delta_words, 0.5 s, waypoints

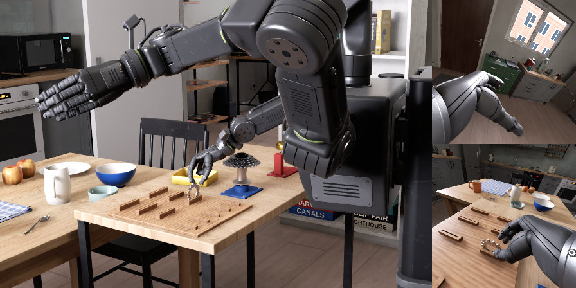R -67 505 1671, -29 86 -43, -82 0 57, 19, tips 12 24 105, 20 55 106, 5 56 105, -9 34 55, -18 33 50. L -258 143 970, -83 45 33, 37 0 93, 81, tips 13 10 103, 18 -89 104, 3 -89 105, -11 -90 102, -24 -88 86. Base. Camera 567, -1 23 97, 100 3 0

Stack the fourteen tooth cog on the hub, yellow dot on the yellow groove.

R left 3 down 8 near 4 tipaway 0 close 1t500502500i500498500m500498500r500500499l500500500 L right 0 tipaway 0 B500500500
